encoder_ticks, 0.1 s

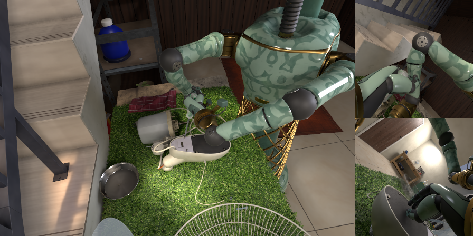R joints 102 18 -12 131 -71 83 -37, 288 -112 100, 36 36 -86, 37 79 48, 6, tips 13 31 103, 18 50 105, 4 50 105. L joints 97 -14 48 59 44 -68 -41, 257 -179 289, -95 -29 -12, -28 96 -9, 0, tips 30 -57 88, 15 -31 53, 4 -31 51. Torso joints 477. Camera 730 143 740, -52 -48 -71, -60 79 -10
3210,2252,1912,3540,1243,2991,1632,6,13,31,103,18,50,105,4,50,105,3156,1894,2593,2719,2547,1272,1577,0,30,-57,88,15,-31,53,4,-31,51,477

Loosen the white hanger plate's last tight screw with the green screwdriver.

3199,2253,1915,3527,1245,2988,1635,32,12,5,106,18,49,105,4,50,105,3144,1876,2586,2679,2533,1235,1599,0,28,-61,85,16,-34,49,5,-34,47,476
